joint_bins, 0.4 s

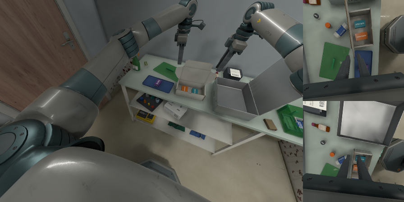R joints 95 13 -80 45 -90 99 -62, 792 -126 907, -1 9 -100, -100 -10 0, 25. L joints 91 15 -71 57 83 -103 -43, 769 111 909, 1 -9 -100, -99 -10 0, 24. Torso joints 549. Base. Camera 126 31 1268, 57 25 -78, 41 -91 0

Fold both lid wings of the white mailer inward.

120 128 126 135 126 121 133 22 121 127 125 131 125 136 130 21 129 128 128 128
